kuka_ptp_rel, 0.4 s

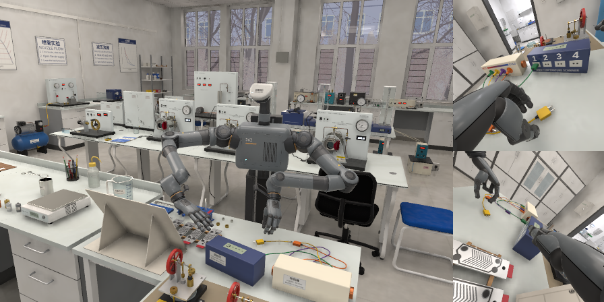R joints 47 80 -60 105 117 -36 -46, 564 -232 100, 8 16 -98, 46 87 17, 28, tips 58 103 74, 33 142 97, 6 153 101, -22 144 97. L joints 32 54 -54 132 -162 87 -78, 422 70 63, 11 -25 -96, -92 -40 0, 35, tips 17 -21 124, 26 -72 124, 6 -73 125, -13 -40 67. Torso joints 682. Base. Camera 1738 166 780, -94 -21 -26, -22 98 2

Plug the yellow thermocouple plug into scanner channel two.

R: PTP_REL {A1 0.04, A2 0.19, A3 -0.06, A4 0.35, A5 -0.16, A6 0.16, A7 0.25}
R: GRIP(27.9)
L: PTP_REL {A1 12.01, A2 -8.23, A3 -7.99, A4 -12.12, A5 4.46, A6 7.37, A7 -1.41}
L: GRIP(34.5)
